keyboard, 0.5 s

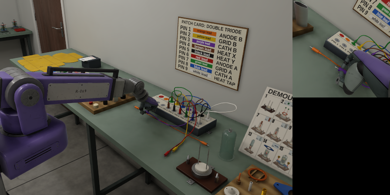R 6 683 1228, -10 99 6, 75 4 66, 0, tips 17 37 103, 19 59 103, 7 32 70, -8 29 65, -17 31 56. Base. Camera 708, 0 43 90, 100 -1 0

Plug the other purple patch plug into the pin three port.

> d2 r12 s1 i1 l1
